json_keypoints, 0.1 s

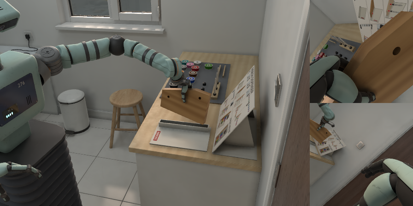R 398 -302 340, 35 35 -87, 61 61 50, 81, tips 13 -10 103, 18 89 104, 3 90 105. L 578 494 190, 5 -11 -99, -22 -97 10, 19, tips 14 -22 105, 19 -53 106, 3 -53 105. Base. Camera 931 -651 875, -35 79 -51, 92 39 -5
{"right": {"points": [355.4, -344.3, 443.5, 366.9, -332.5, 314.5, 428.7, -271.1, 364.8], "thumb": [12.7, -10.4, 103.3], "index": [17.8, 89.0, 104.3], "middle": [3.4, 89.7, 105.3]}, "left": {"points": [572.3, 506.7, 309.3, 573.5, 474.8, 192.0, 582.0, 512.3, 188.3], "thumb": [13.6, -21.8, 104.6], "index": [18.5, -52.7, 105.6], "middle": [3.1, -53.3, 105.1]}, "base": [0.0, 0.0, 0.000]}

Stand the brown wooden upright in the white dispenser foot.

{"right": {"points": [355.2, -344.7, 443.5, 366.8, -332.7, 314.4, 428.5, -271.3, 364.8], "thumb": [12.6, -10.3, 103.3], "middle": [3.4, 89.6, 105.3]}, "left": {"points": [567.4, 514.5, 296.7, 571.3, 492.7, 178.2, 573.0, 516.2, 176.3], "thumb": [15.8, -42.6, 97.6], "index": [17.3, -38.3, 100.4], "middle": [3.4, -45.9, 102.2]}, "base": [0.0, -0.2, 0.000]}
